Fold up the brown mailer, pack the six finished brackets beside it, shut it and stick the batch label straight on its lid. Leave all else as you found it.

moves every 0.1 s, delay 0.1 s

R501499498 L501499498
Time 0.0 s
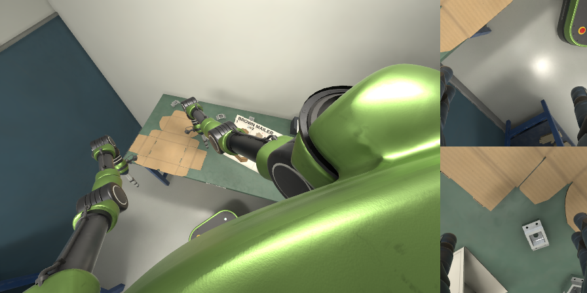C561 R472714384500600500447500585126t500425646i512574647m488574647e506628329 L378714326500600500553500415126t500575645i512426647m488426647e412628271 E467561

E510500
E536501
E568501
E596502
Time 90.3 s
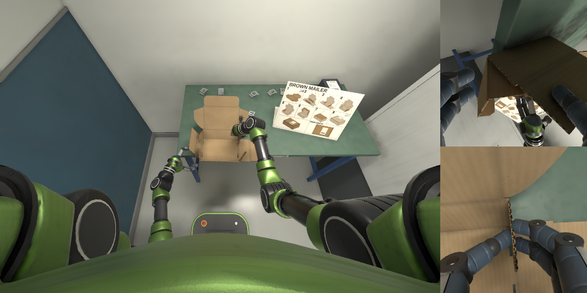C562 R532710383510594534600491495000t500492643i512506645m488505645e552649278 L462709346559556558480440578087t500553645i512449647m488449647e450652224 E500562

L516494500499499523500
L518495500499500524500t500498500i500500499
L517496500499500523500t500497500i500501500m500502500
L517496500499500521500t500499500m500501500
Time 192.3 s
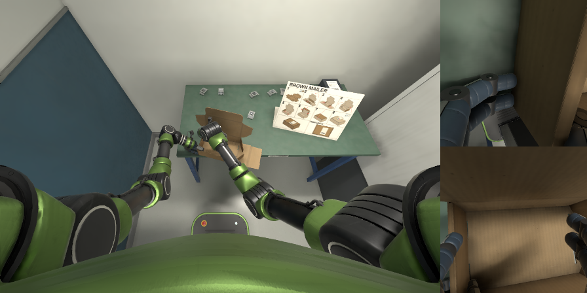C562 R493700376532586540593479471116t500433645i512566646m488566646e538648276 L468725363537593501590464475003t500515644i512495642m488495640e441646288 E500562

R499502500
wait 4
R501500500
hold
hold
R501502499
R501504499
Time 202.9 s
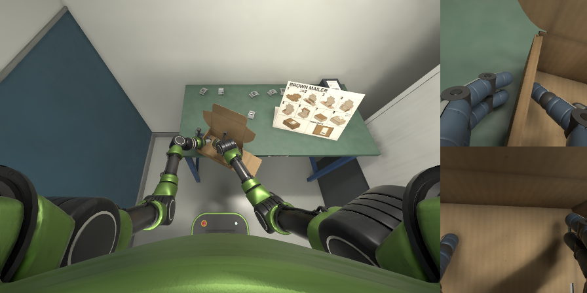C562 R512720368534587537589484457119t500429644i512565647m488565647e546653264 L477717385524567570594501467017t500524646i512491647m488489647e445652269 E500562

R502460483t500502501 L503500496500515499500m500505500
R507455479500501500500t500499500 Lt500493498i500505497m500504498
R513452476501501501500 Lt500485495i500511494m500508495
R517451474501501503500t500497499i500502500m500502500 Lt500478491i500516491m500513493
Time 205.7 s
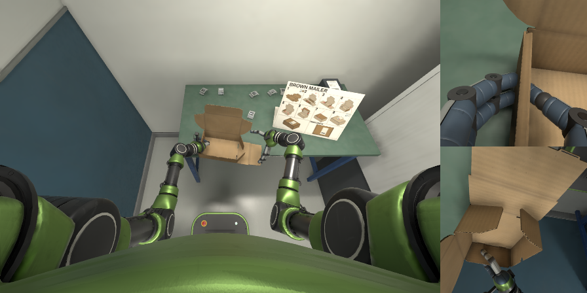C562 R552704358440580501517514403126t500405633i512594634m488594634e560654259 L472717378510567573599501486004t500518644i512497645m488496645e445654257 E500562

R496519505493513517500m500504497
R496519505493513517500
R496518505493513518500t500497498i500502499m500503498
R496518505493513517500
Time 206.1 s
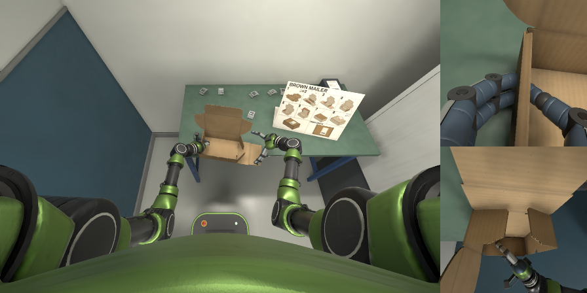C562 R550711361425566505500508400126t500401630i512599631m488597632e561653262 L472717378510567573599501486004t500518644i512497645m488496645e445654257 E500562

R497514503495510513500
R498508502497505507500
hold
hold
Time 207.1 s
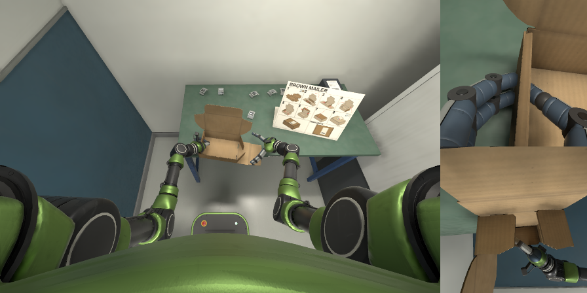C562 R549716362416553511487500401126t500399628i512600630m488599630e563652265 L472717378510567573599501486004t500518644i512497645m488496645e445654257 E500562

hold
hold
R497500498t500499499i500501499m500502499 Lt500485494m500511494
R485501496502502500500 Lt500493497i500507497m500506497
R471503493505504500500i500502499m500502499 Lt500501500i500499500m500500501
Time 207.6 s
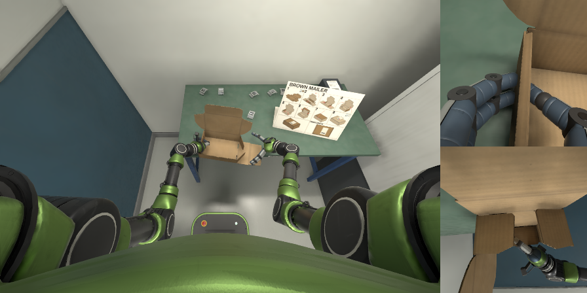C562 R548715362416553511487500401126t500398628i512601630m488601630e563653265 L472717378510567573599501486004t500518644i512497645m488496645e445654257 E500562

R462503492506504500500t500499499i500501499m500501499 L500499499t500502500i500498500m500498500
R461503493505504499500
R466501497504502500500 L500501499
R471501500t500501501 L501503500
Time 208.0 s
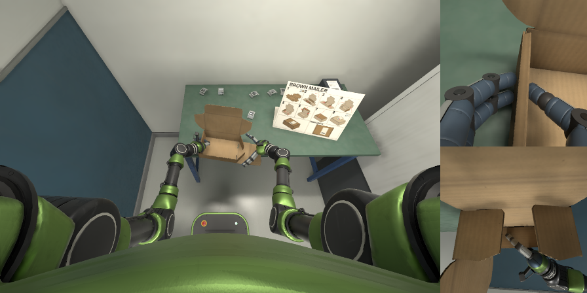C562 R536717361417553517483506402126t500397627i512602629m488602629e559654258 L473717378510567574599500486010t500521644i512494646m488494646e445654257 E500562

R475500503m500499500 L501505500
R477500503501500500500t500503503i500497502m500497503 L502506500
R485499502t500504503i500496503m500497502 Lt500489497i500509497m500508497
Rt500502501m500496502 Lt500480492i500516492m500515493
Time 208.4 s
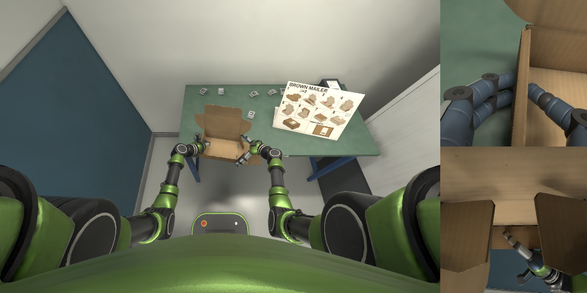C562 R527717362417553519483507402126t500399629i512600630m488600630e557654256 L473719378510567574599500486010t500521644i512494646m488493645e445654257 E500562

R499498500t500498498i500499500m500501499 Lt500478490i500518491m500518491
R501498499501500500500t500502502i500498502m500500501 Li500519490m500518491
R502498500t500504503i500495503m500498501
R502498500m500495503
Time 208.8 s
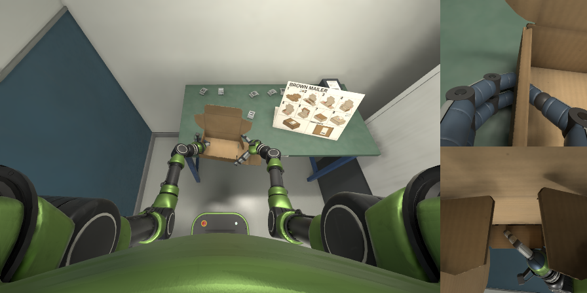C562 R527717362417553519482508402126t500400629i512597632m488600631e557654256 L473719378510567574599501486003t500516643i512496645m488496645e445654258 E500562

R502498500 Li500518491
Rt500503502i500498501
Rt500503502i500498501m500497502
R501499499t500503502i500498501
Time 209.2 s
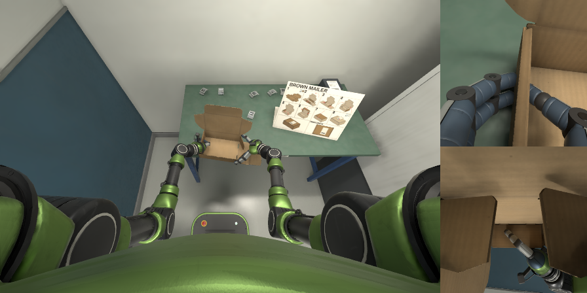C562 R528716362417553519482508402126t500403631i512593635m488596632e557654256 L473719378510567574599501486003t500516643i512496645m488496645e445654258 E500562

Rt500503502i500498501m500497502
Rt500504503i500497502m500496503
Rm500496503
Rt500503502
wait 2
Ri500497501m500496502
hold
Ri500497502 L500500499
Ri500497502 L500502499
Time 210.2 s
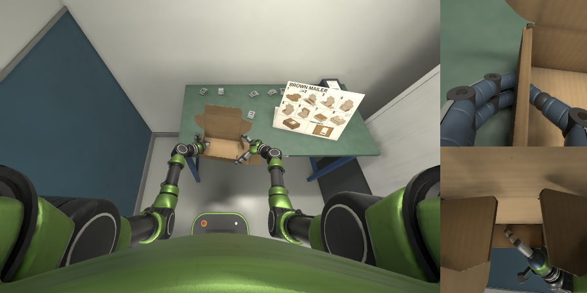C562 R528716362417553519482508402126t500405632i512590636m488594634e557654256 L473719378510567574599501486003t500516643i512496645m488496645e445654258 E500562

Rm500498501 L500503499
Ri500496502 L500505499
hold
L500505499
Rt500504502
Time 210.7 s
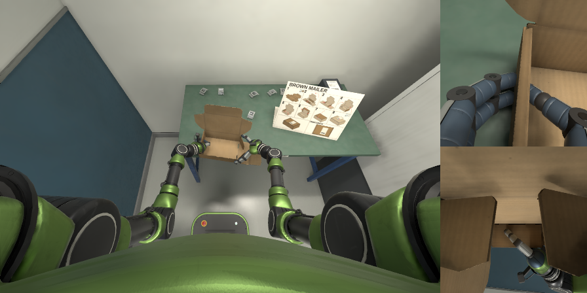C562 R528716363417553519482508402126t500405632i512589637m488593634e557654256 L473719379510567574599500486003t500516643i512497645m488496645e445654258 E500562

hold
Ri500496502
Rt500503502
hold
Rt500502502i500495503m500499501
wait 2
L500503499t500486495i500514493m500513494
Ri500496502 L501502499t500495498i500505498m500505498
L501500499t500501500i500499500m500499500
L502499499500500500500t500501500m500499500
Li500499500
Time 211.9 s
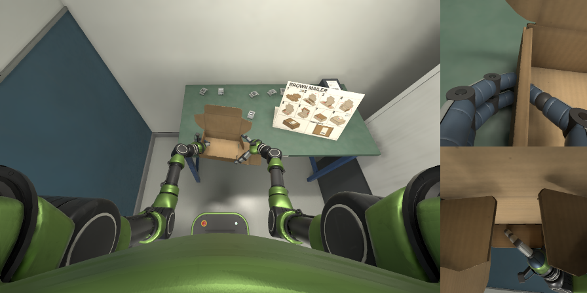C562 R528716363417553519482508402126t500405632i512589637m488594634e557654256 L473719379510567574599500486005t500517643i512496645m488495645e445654258 E500562

hold
hold
Ri500495503 Li500502499
Rt500503502 L500499499
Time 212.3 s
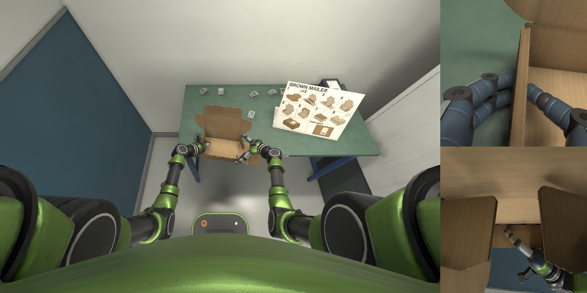C562 R528716362417553519482508402126t500405633i512588637m488593634e557654256 L473719378510567574599500486009t500518643i512493646m488493646e445654257 E500562

Li500503498
Rt500504502m500495502 Lt500499499m500503498
Ri500495503m500495503 Li500504498
Rt500506503i500493503m500494503 Lm500504498
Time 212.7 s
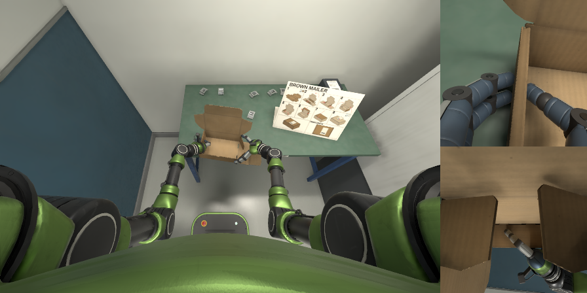C562 R528716362417553519482508402126t500406633i512588637m488592635e557654256 L473719378510567574599500486009t500519643i512493646m488493646e445654257 E500562

Rt500507504i500492504m500495503
Rt500507505i500491505 Li500504499
Rt500507505m500495503 Li500505499
Ri500491505m500495503 Lm500505498
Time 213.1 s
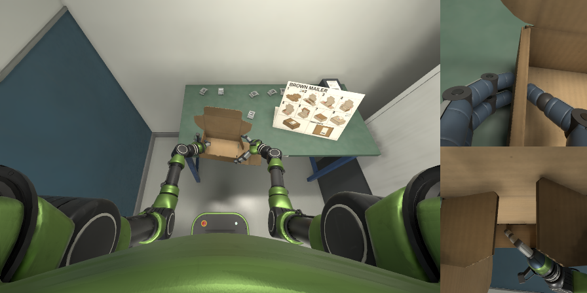C562 R528716362417553519482508402126t500409634i512585639m488586638e557654256 L473719378510567574599500486009t500519643i512493646m488493645e445654257 E500562

Rt500507504i500490505m500494504 Li500506498
Rt500505503i500492504m500496503 Lm500506498
Rt500504502i500493503m500497502 Lt500498500i500506497
Rt500502501i500497502m500499501
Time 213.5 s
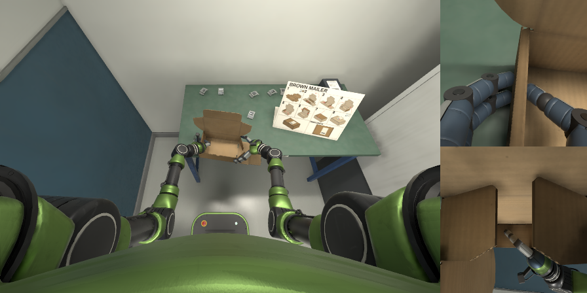C562 R528716362417553519482508402126t500411636i512583640m488584640e557654256 L473719378510567574599500487009t500519643i512493646m488493645e445654257 E500562

Rt500501500i500499500m500499500 Li500507497
Rt500499499i500502499m500501499 Lm500507497
Rt500497498i500503498m500503498 Li500507497
Rt500496498i500504497m500504497
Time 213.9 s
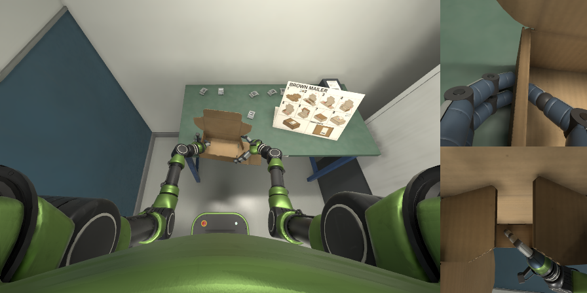C562 R528716362417553519482508402126t500409635i512585639m488585639e557654256 L473719378510567574599500487007t500518643i512494646m488494645e445654257 E500562

Rt500497498 Li500506497
Rt500498498i500502498m500502498
Rt500499499 Lt500498499
Li500504498
Rt500498499 Lt500497499m500504498
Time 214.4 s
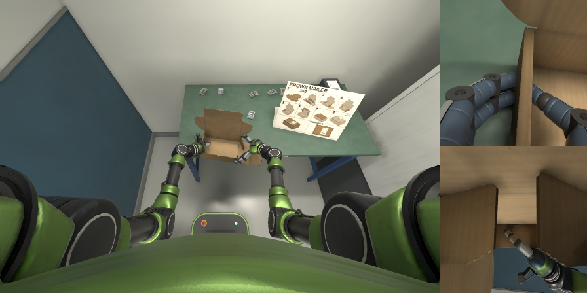C562 R528716362417553519482508402126t500406633i512589636m488589636e557654256 L474719378510567574599500486006t500519643i512496645m488496644e445654257 E500562

Rt500498499 Li500503498
Lm500503498
Rt500501501i500503499m500502500
Rt500501501i500504498m500503499
Ri500504498m500503498 Li500502499
Lt500496499m500502499
hold
Rm500501500 Li500502499
Li500502499m500502499
hold
Li500502499
hold
Rt500500499m500501499 Lt500500499i500498500m500499500
Lt500501500i500497500m500498500
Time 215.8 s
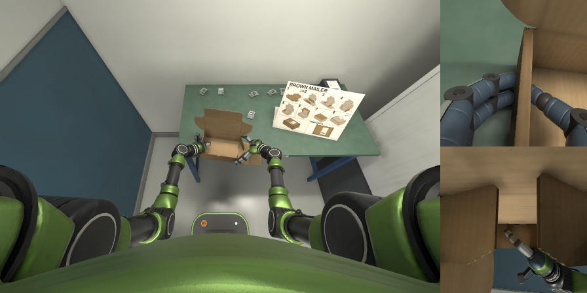C562 R528716362417553519482508402126t500405633i512593634m488593634e557654256 L473719378510567574599500486006t500518643i512495645m488495644e445654257 E500562

Li500497500m500497500
Lt500501500i500498500
Rt500498499i500501499 Lt500501500i500499500
hold
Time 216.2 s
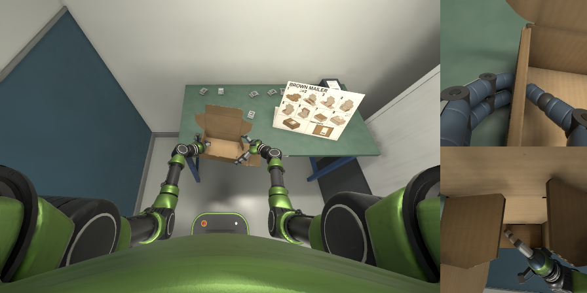C562 R528716362417553519482508402126t500407633i512593634m488594633e557654256 L473719378510567574599500486012t500520643i512492645m488491645e445654257 E500562

Lt500501499
hold
hold
Lt500500501
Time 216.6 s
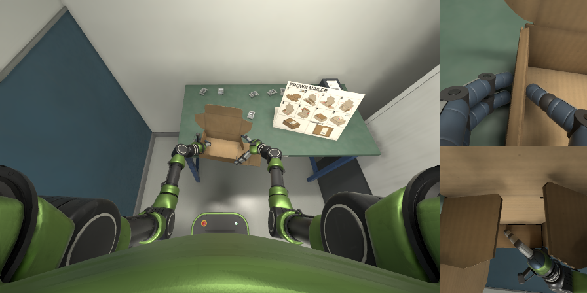C562 R528716362417553519482508402126t500405632i512593634m488594633e557654256 L473719378510567574599500486014t500522642i512491645m488490645e445654257 E500562

hold
hold
Lt500499500i500501500
hold
Lt500498499
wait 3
Lt500495500i500505499m500504499
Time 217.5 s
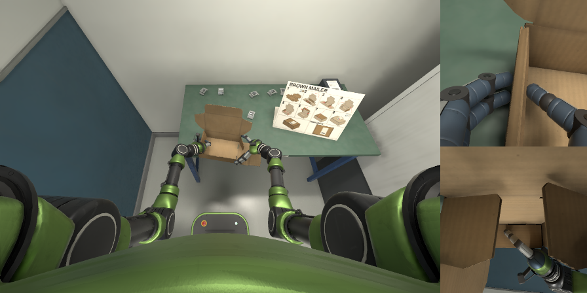C562 R528716362417553519482508402126t500405632i512593634m488594633e557654256 L473719378510567574599500486014t500522643i512491645m488490645e445654257 E500562

Lt500484495i500513494m500512495
Lt500474489i500521489m500520490
Lt500478489
Lt500479490i500519490m500519491
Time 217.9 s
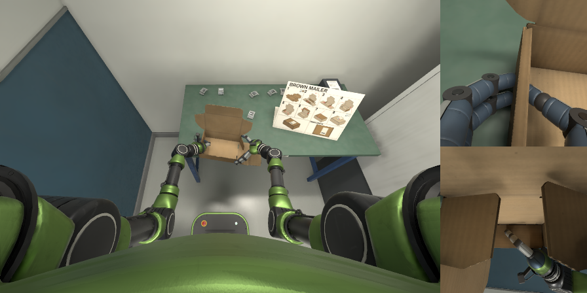C562 R528716362417553519482508402126t500405632i512593634m488594633e557654256 L473719378510567574599500486003t500515642i512496644m488495644e445654257 E500562

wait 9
R498502499502500499500t500498499i500503498m500503498
R498504500505501498500t500496497i500505497m500506497
R497506500507501497500t500495497m500506496
R497506500507501497500t500495496i500505497m500506496
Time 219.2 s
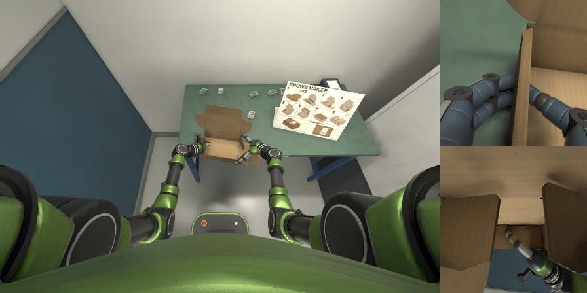C562 R527717362418553521482512402126t500402631i512596633m488598631e557654255 L473719378510567574599500486003t500516642i512496644m488495644e445654257 E500562

R496506499507501497500t500494496i500505497m500503498
R497506499507501498500t500499499i500499500m500499500
Rt500505503i500495503m500496503
R500501499503500499500t500507506i500494504m500495504
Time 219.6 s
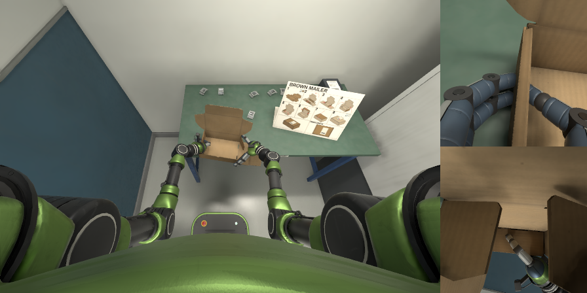C562 R527719363420554526482519404126t500396626i512600630m488601629e556654254 L473719378510567574599500486003t500516642i512496644m488495644e445654257 E500562

R501499498502500499500t500506505m500498502
R501499497i500497502m500496503
R501498497502500500500
R501498498t500503502 Li500518491
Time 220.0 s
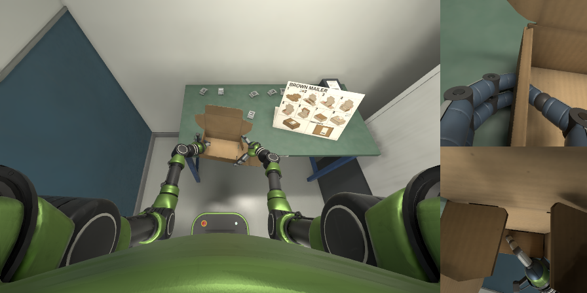C562 R527719362420554528481522404126t500400630i512595633m488599631e556654253 L473719378510567574599500486003t500515642i512496644m488495644e445654257 E500562

R502498498i500497502
R502498498t500504502i500498501
R502498497502500500500t500504502
Ri500497502m500497502
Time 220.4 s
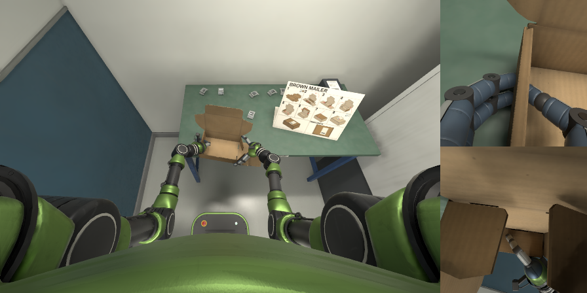C562 R528719362420553529481523405126t500403631i512594634m488596633e556655253 L473719378510567574599500486003t500516642i512496644m488495644e445654257 E500562

R501498497t500503502i500496502m500496502
R501498498502499499500t500503502i500494503m500495502
R501498498i500494504m500497502
Rt500504503i500494504m500498501
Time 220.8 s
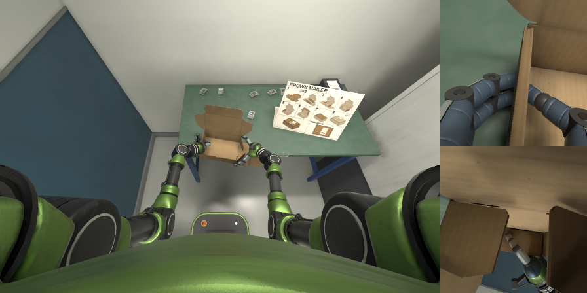C562 R528719361420553529481525405126t500405632i512593634m488594634e556655252 L473719378510567574599500486003t500516642i512496644m488495644e445654257 E500562

R500499499501500500500t500505503
R500499499
hold
hold
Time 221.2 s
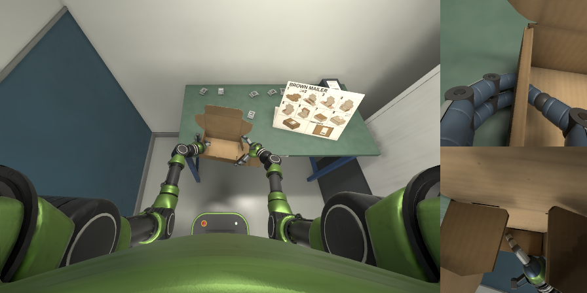C562 R528719361420553530481525405126t500406633i512592635m488593634e556655252 L473719378510567574599500486003t500516642i512496644m488495644e445654257 E500562

hold
hold
Rt500503502i500493504
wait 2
R496501500498501500500t500502501i500497502
R492503500495502500500t500501500i500501500m500501500
Rt500498499i500502499m500502499
R494501500t500496497i500503498m500503498 Lm500520489
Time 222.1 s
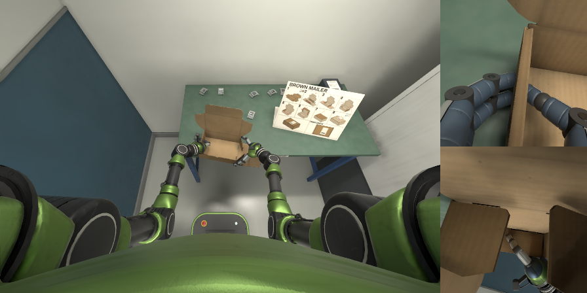C562 R527719361421554529480522404126t500407633i512594634m488595633e556655252 L473719378510567574599501487003t500515642i512496645m488494645e445654257 E500562

Rt500494496i500503498m500503498
R501499499t500499499i500500501m500499500
R517496495499500500500t500495496i500502499m500504498
R534493490498500500500m500503498
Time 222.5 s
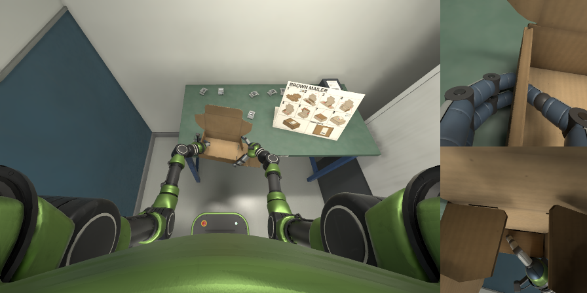C562 R527719361421554529479521404126t500404631i512596633m488596633e556655252 L473719378510567574599501486003t500515642i512496645m488495644e445654257 E500562

R548491487497500500500t500495496i500501499m500503498
R552491486497499500500t500498499i500499500m500498501
R544490488499496496500t500499499i500499500
R532488492501493492500t500502501i500498501m500496502
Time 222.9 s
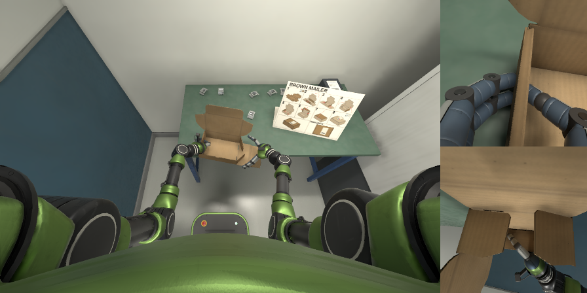C562 R544716357421555526480518404126t500401630i512596633m488597632e557655250 L473719378510567574599501486003t500515642i512496645m488495644e445654258 E500562

R520487496504490487500t500505504
R512486498506488485500t500503502i500497502m500497502
R508486499507486483500t500506504i500495503m500496503
R506485499507486483500t500502501i500497501m500497502
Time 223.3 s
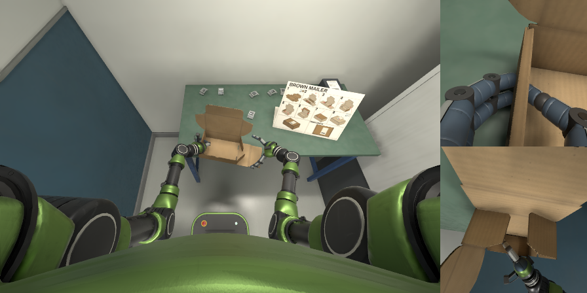C562 R550712355428567520497525403126t500406633i512593634m488593634e557655251 L473719378510567574599501486003t500515642i512496645m488495644e445654257 E500562

R506485500507486483500t500503502i500497501m500496502
R506485500507486483500t500511506i500492504m500490505
R506485500507485483500t500501500i500499500m500498501
R506485499507485483500t500506503i500496503m500495503
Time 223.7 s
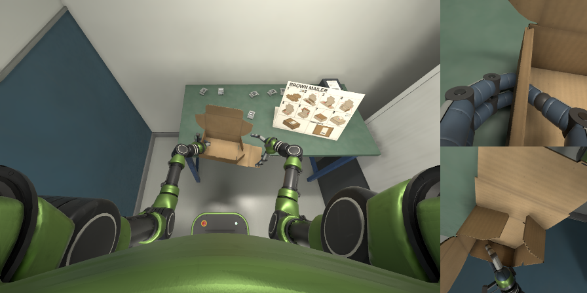C562 R552708355439577515516531406126t500413637i512588637m488587638e557655251 L473719378510567574599501486003t500515642i512496645m488495644e445654257 E500562

R505485499507486483500t500498499i500501500m500501500
R505485499507486483500t500502502i500499501m500499501
R505485499507486483500t500511506i500492504m500491504
R505485499507486483500t500501502i500497503m500497503
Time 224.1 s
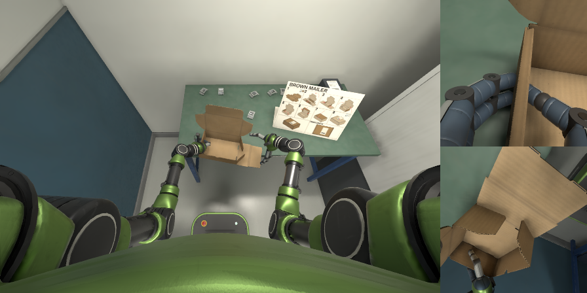C562 R554704355453588513538533414126t500414638i512588637m488586639e557655252 L473719378510567574599501486003t500515642i512496645m488495644e445654257 E500562

R505485499507486483500t500500501
R504485500507486483500t500498500i500500501m500501501
R504487501507486483500t500503502m500498501
R504490502508486484500t500511505i500492504m500492504
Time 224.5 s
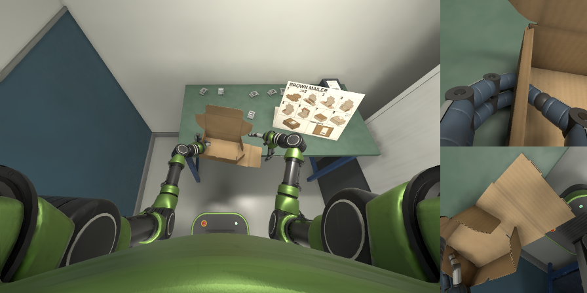C562 R557698356472595514561529426126t500417641i512584640m488583642e557655252 L473719378510567574599501486003t500515642i512496645m488495644e445654257 E500562

R503494504507485484500t500503502i500497502m500496502
R502497505507485483500t500503502i500496503m500496503
R501498506507486483500i500497502
R499499506508486483500t500503502i500496503m500496503
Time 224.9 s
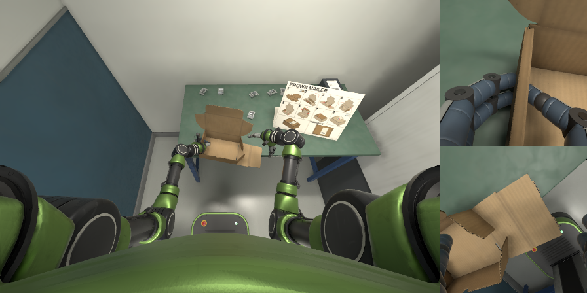C562 R558697357487598518576522438126t500422644i512580643m488578644e557654253 L473719378510567574599501486003t500515642i512496645m488495644e445654257 E500562

R498499506508486483500i500495503m500496502
R497499506507486483500t500505501i500495502m500494501
R496499505507486483500t500504501i500497501m500496501
R495499505507486483500t500510503i500493502m500492502
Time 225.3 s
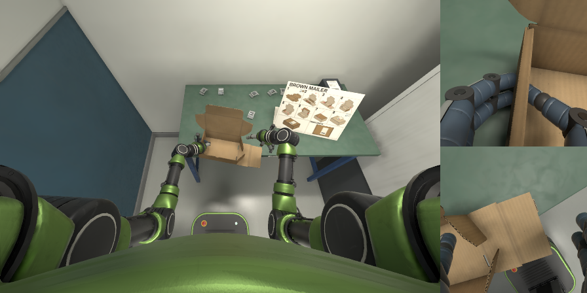C562 R558697360503597525588509453126t500426646i512574646m488572647e556654253 L473719378510567574599501486003t500515642i512496645m488495644e445654257 E500562

R494500505508486483500t500503500i500496500m500497500
R494500505508486483500t500506502i500494502m500495501
R494501504507486483500t500516503i500487504m500488503
R492502504507487484500t500501499i500499500m500501499
